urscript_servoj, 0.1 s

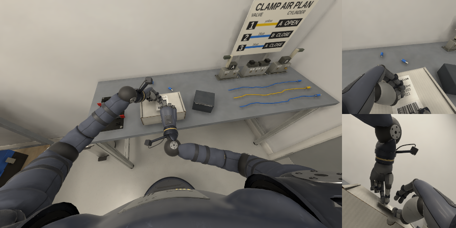R joints 20 22 -69 112 -68 -71 82, 504 -19 962, 87 0 -50, 50 3 87, 16, tips 15 31 124, 23 62 126, 7 62 125, -10 40 66, -22 39 60. L joints 44 27 -52 100 39 -61 74, 576 -1 945, -4 -63 -78, -99 -6 10, 0, tips 17 -41 124, 24 -51 125, 5 -45 121, -10 -42 60, -21 -40 55. Torso joints 733. Camera 121 -9 1435, 58 -7 -81, -12 -99 0
servoj([0.3454, 0.3754, -1.2055, 1.9633, -1.1873, -1.2375, 1.4259]) # right
rq_move(212) # right
set_thumb([0.015, 0.031, 0.124]) # right
set_index([0.023, 0.062, 0.126]) # right
set_middle([0.007, 0.062, 0.125]) # right
set_ring([-0.010, 0.040, 0.066]) # right
set_little([-0.022, 0.039, 0.060]) # right
servoj([0.7659, 0.4647, -0.9109, 1.7426, 0.6833, -1.0591, 1.2838]) # left
rq_move(255) # left
set_thumb([0.017, -0.041, 0.124]) # left
set_index([0.024, -0.051, 0.125]) # left
set_middle([0.005, -0.045, 0.121]) # left
set_ring([-0.010, -0.042, 0.060]) # left
set_little([-0.021, -0.040, 0.055]) # left
set_torso([0.733])

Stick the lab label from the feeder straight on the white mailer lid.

servoj([0.3141, 0.4718, -1.1939, 2.0711, -1.1786, -1.2447, 1.4210]) # right
rq_move(169) # right
set_thumb([0.015, 0.021, 0.124]) # right
set_index([0.023, 0.072, 0.126]) # right
set_middle([0.007, 0.072, 0.125]) # right
set_ring([-0.010, 0.041, 0.066]) # right
set_little([-0.021, 0.039, 0.060]) # right
servoj([0.7573, 0.4597, -0.9155, 1.7984, 0.6538, -1.1059, 1.3254]) # left
set_thumb([0.017, -0.044, 0.123]) # left
set_index([0.023, -0.049, 0.124]) # left
set_middle([0.006, -0.049, 0.125]) # left
set_ring([-0.011, -0.042, 0.059]) # left
